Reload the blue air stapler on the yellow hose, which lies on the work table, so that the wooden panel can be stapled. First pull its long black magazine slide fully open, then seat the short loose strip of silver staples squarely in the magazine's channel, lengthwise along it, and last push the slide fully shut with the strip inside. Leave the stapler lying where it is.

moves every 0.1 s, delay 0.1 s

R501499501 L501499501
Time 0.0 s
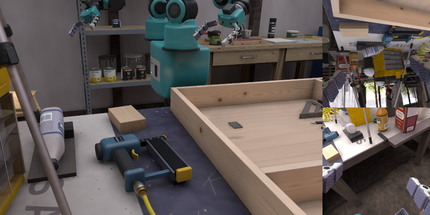C521 R404541608483551415412531536116e468432669 L539540510434556450565508424116e534429577

R501501501e500503500 L501501501e500503500
R501508501e500510500 L501508501e500510500
R501517501e499519500 L501518501e501519500
R501525501e497526500 L501525501e503525498
R501528501e496528500 L501528501e503528498
R501525501e500527500 L501524501e499527501
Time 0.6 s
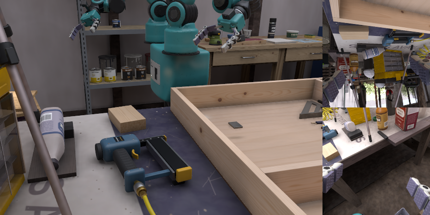C521 R404546608483551415412531536116e467437669 L539545510434556450565508424116e535434577

R500517501e503520500 L501517501e497520502
hold
hold
hold
L497502490496500496500
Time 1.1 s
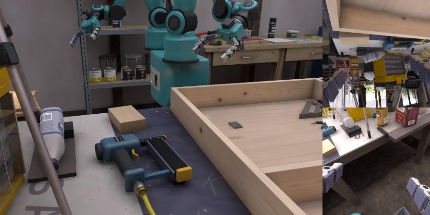C521 R404554608483551415412531536116e468444669 L539552510434556450565508424116e534441577

L494505477492501490490
L489509460487502481500
L486512448482503473480
L484514440480506467500
R501499501 L483515437479509462491
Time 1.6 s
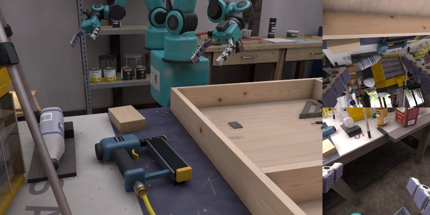C521 R404554608483551415412531536116e468444669 L536555499443561444563488423096e532441576

L483514436480513458500
L483514436481518454491
L483513436484522452500
L483512437487525450491
L483512438491528450500
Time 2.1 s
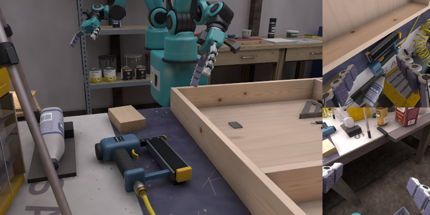C521 R404554608483551416412531536116e468444669 L529562472471570435523439424078e528442567

L483512438494530451491
L483513437498530452500
L483513436502530454500
L483515435506528457500
L484516435509526461500
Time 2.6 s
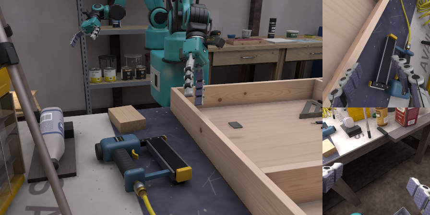C521 R404554608483551416412531536116e468444669 L522569445496577437447444436060e522448551

L484518436511523466500
L485520437512520471497
L485522439512516477500
L486523441510512483500
L488521451507508490500
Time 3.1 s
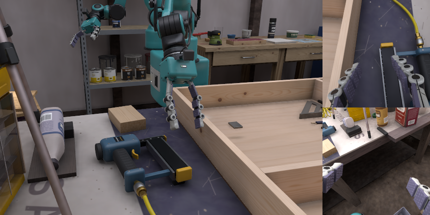C521 R404554608483551416412531536116e468444669 L515577417516584448411489455058e514462529

L492517463503504495500
L496509479
hold
hold
hold
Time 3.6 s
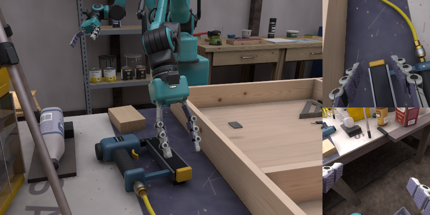C521 R404554608483551416412531536116e468444669 L511585402521585452408500461057e511474518

hold
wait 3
L501496502
hold
hold
hold
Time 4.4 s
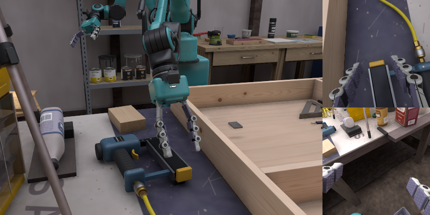C521 R404554608483551416412531536116e468444669 L511584402520585452408500461057e511474518

L503507500
L504516497
L505524494
L505525492
L505522492
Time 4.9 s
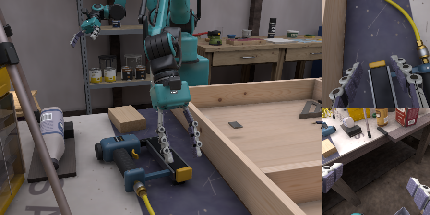C521 R404554608483551415412531536116e468444669 L512589401520585452408500461057e511477516

L505516494
L503509496
hold
L501499500500499500500
L501498501500499500468
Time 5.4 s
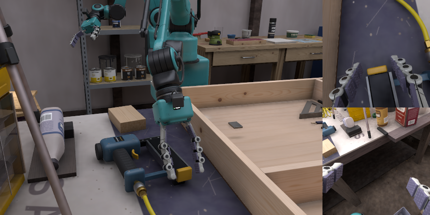C521 R404554608483551416412531536116e468444669 L513596398520585452408500461057e511483512

hold
hold
hold
hold
hold
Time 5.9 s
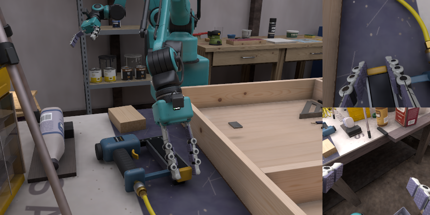C521 R404554608483551416412531536116e468444669 L513596398521585452408500460036e511483512

L501501501
L501505501
L502505499
L503505497
L504505493
L506505489
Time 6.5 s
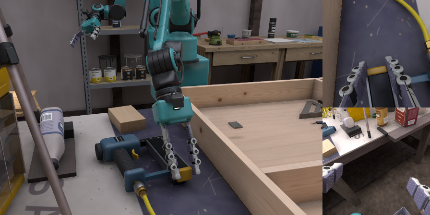C521 R404554608483551415412531536116e468444669 L513596398521585452408500460036e511484511

L509503483
L511500477
L514499470
L518498462
L520498456
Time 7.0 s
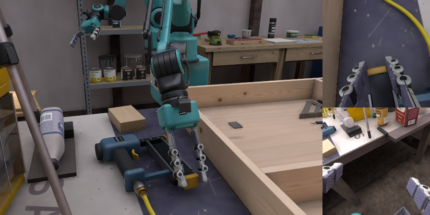C521 R404554608483551415412531536116e468444669 L517596389521585452408500460036e513488509

L522498453
L520498456
L518498463
L513498473
L509498482
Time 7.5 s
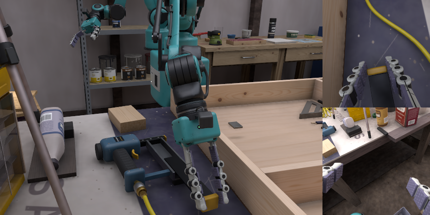C521 R404554608483551416412531536116e468444669 L525596371520586453408500460036e517505502

L505498491
L503498496
hold
hold
hold
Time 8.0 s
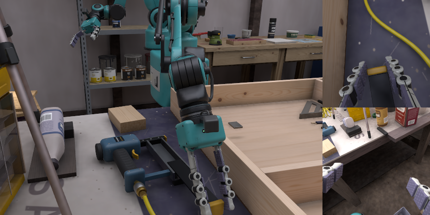C521 R404554608483551415412531536116e468444669 L526596368520586452408500461036e517512500

L501498501500500500500
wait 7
L501498501500500500522
hold
hold
hold
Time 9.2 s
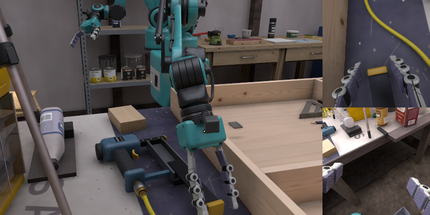C521 R404554608483551416412531536116e468444669 L526596368520586453408500461058e517512500

L500497502
L500490502499500500500
L500478503
L501461504499499502500
L501445506498497505500
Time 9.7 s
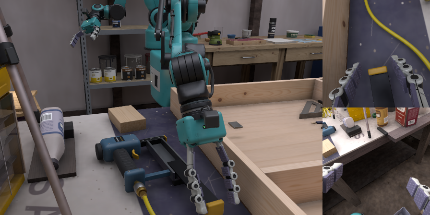C521 R404554607483551416412531536116e468444669 L526593368520585452408500461058e517510501

L503440512498494510500
L507444522497491515500
L512460534497488519500
L517476544498486520500
L518488550499486520500
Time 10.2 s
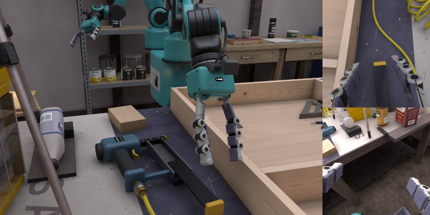C521 R404554608483551415412531536116e468444669 L528572376510586451415482451058e521489508

L519495553501486520500
L519498554502485520500
L519498554504485520500
L520499555505485519500
L520499555506485518500
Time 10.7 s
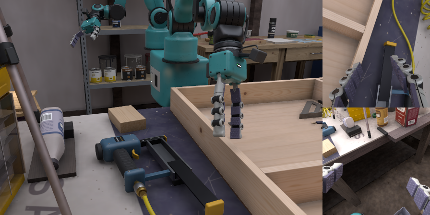C521 R404554608483551415412531536116e468444669 L536570398495588453436461434058e528471520

L520499556507485518500
L520498558508485518500
L521499560510485517500
L522499561511485517500
L523499562512485516500
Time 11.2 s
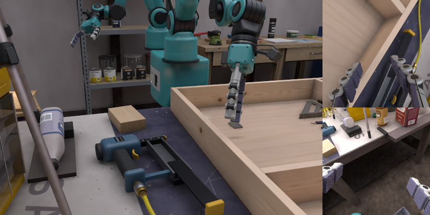C521 R404554608483551416412531536116e468444669 L544570421483590459463456418058e534461532

L523499564513485515500
L523499566515485513500
L523499567516485512500
L524499567516485511500
L524500567516485509500
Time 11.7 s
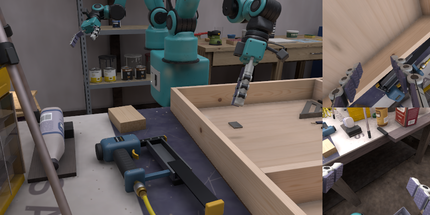C521 R404554608483551416412531536116e468444669 L554570448472591471491468406058e539454542

L524506566516485508500
L522515564517485506500
L520527559517486505500
L518539552516487503500
L515542541513489502500
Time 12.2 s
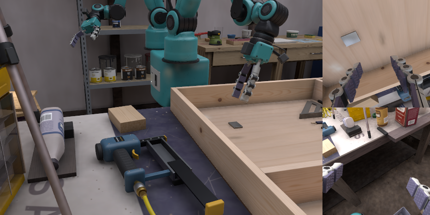C521 R404554608483551415412531536116e468444669 L562576474467593485515489402058e543452549

L511539530509493501500
L507527519506496500500
L504515510
hold
hold
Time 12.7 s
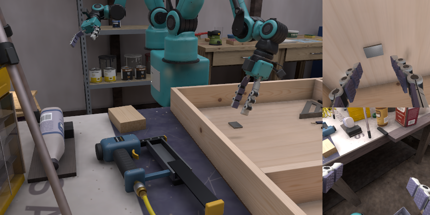C521 R404554608483551416412531536116e468444669 L566589484467594492524500403058e551457544

L501499501500500500500
hold
L500500501
L497508501
L494516501
L493523501500499500500
L494524501
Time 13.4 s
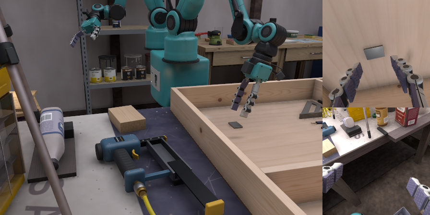C521 R404554608483551415412531536116e468444669 L565592484467594492524500403058e552459541

L495520501
L497515501
L498508501
hold
hold
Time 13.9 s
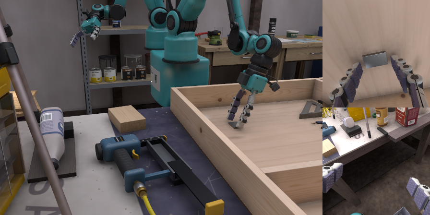C521 R404554608483551416412531536116e468444669 L563601484467594492525500403058e554464536

L501499501500500500480
hold
hold
hold
hold
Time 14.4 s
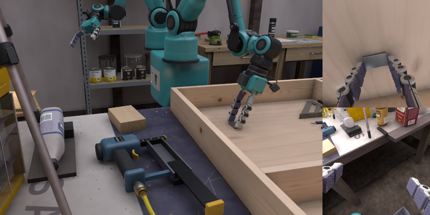C521 R404554608483551416412531536116e468444669 L563601484467594492525500403044e554465536

hold
L500498501500500500493
L500498501500500500504
hold
hold
hold
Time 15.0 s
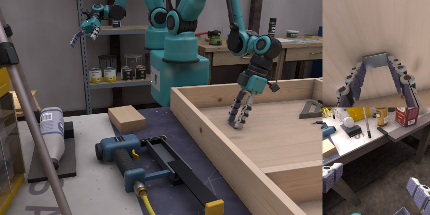C521 R404554608483551416412531536116e468444669 L563601484467594492525500403044e554464536

hold
L501489501
L500477500
L497460498500499500500
L492448494499498500500
L486442488
L479443482499497501500
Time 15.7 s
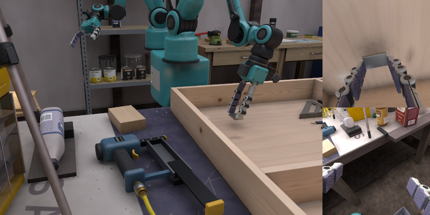C521 R404554608483551416412531536116e468444669 L562591483467594492525500403044e549458542

L469454472500497501500
L461468464500497501500
L455482458499497501500
L452491456499497501500
L451496455499497501500
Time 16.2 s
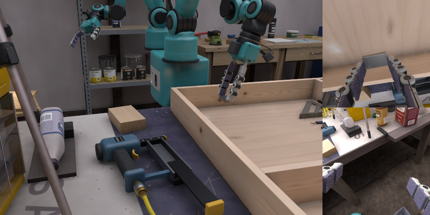C521 R404554608483551416412531536116e468444669 L549573471467594491529501404044e538451548

L450497455499497501500
L451498454499497500500
L450498455499496500500
L451498454
L451499455499497501500
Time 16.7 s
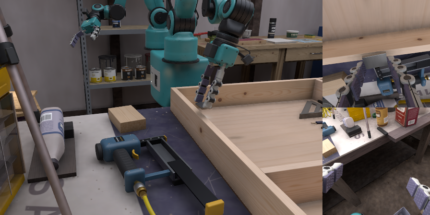C521 R404554608483551416412531536116e468444669 L528573452468594489533500406044e531454540

L451501455499497501500
L452505456499497501500
L458519461499497501500
L466532469499497501500
L478538480
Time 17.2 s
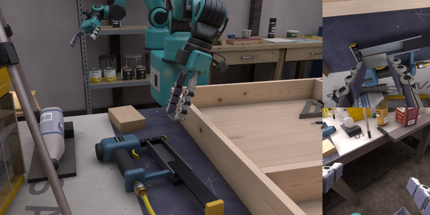C521 R404554608483551416412531536116e468444669 L508575433468594488537501407044e524462529

L488534489499498500500
L495521496
hold
hold
hold
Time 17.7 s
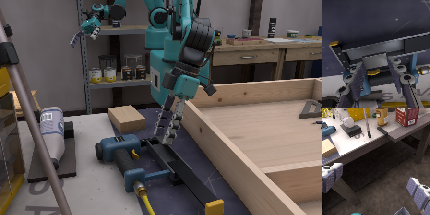C521 R404554608483551416412531536116e468444669 L502588427468594486539500408044e521470520

hold
L500506500
L500514500
L500521500
L500521500
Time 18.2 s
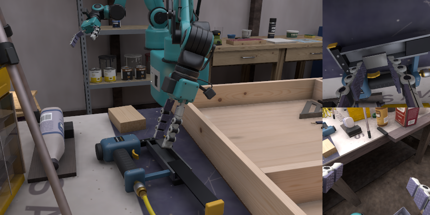C521 R404554608483551416412531536116e468444669 L501591427468594486539500408044e521472519

L500518501
L500512501
L501506502
L501502501
L501499501
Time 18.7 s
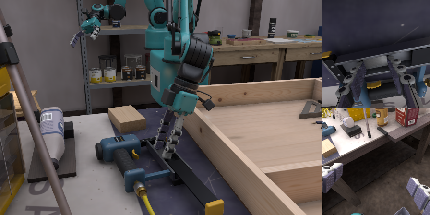C521 R404554608483551416412531536116e468444669 L501598427468594486539500408044e521476516

hold
L501499501500501500500
hold
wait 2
L501499501500500500512
hold
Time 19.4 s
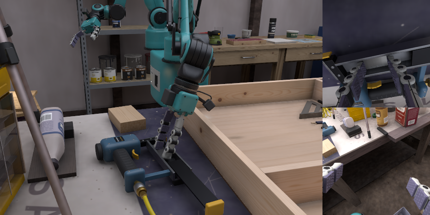C521 R404554608483551415412531536116e468444669 L501598427468594487539500408044e521476515

hold
hold
L500492502
L500483501
L502470498497502500500
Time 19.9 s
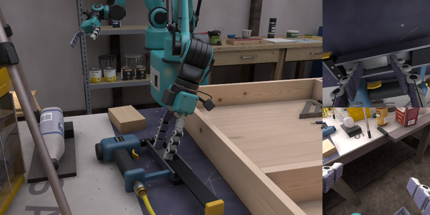C521 R404554608483551416412531536116e468444669 L501597427468594487539500408056e521476516

L505458492493507499500
L511458480486513497490
L518469464480519494500
L524484450476523490481
L527494442475525485500
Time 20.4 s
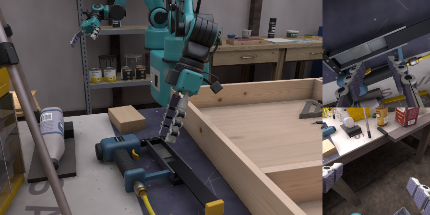C521 R404554608483551415412531536116e468444669 L505583419469592477523484404042e522470521

L528498440474526480491
L527498441475528476500
L527498441477530471491
L526498441480531466500
L526500441483532461495
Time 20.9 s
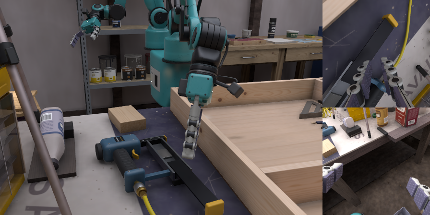C521 R404554608483551415412531536116e468444669 L516583393484588455474453416019e524478515

L524502441487533457500
L522508445492533455500
L519518450498532454500
L516526460501527459500
L511529471502520468500
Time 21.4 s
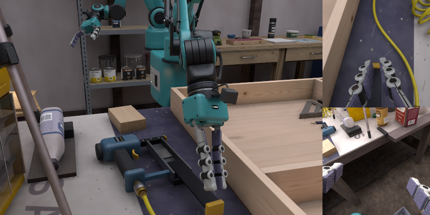C521 R404554608483551416412531536116e468444669 L526587370513583445417478448014e520495505

L507523483502512480500
L504513492
L501504498500502496500
hold
hold
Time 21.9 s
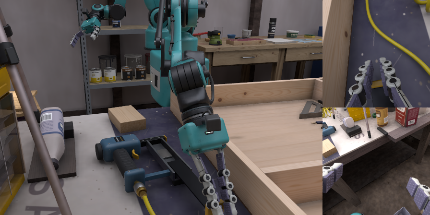C521 R404554608483551416412531536116e468444669 L528595363524580445408500461014e517513500

hold
hold
hold
L499498508
L496498514
L492497523
